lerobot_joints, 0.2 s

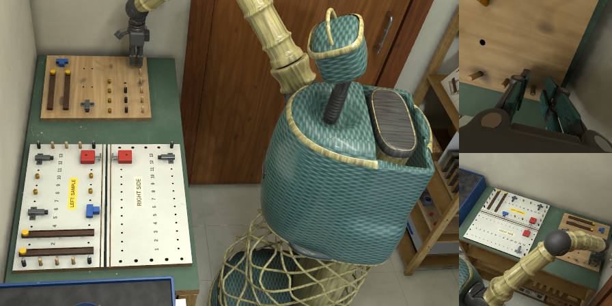R joints 143 23 -24 96 -4 -41 -39, 682 -615 52, 0 0 -100, 16 -99 0, 31. Torso joints 579. Base. Camera 479 1203 1472, -9 -69 -72, -99 -1 14
{"j1.pos": 142.6, "j2.pos": 23.2, "j3.pos": -23.8, "j4.pos": 95.7, "j5.pos": -3.5, "j6.pos": -41.0, "j7.pos": -39.1, "grip.pos": 27, "t1.pos": 579.2, "forward.pos": 0.0, "left.pos": 0.0, "turn_left.pos": 0.0}

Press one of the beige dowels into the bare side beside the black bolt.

{"j1.pos": 142.0, "j2.pos": 23.4, "j3.pos": -23.6, "j4.pos": 95.8, "j5.pos": -3.6, "j6.pos": -40.4, "j7.pos": -39.1, "grip.pos": 27, "t1.pos": 579.3, "forward.pos": 0.0, "left.pos": 0.0, "turn_left.pos": 0.0}
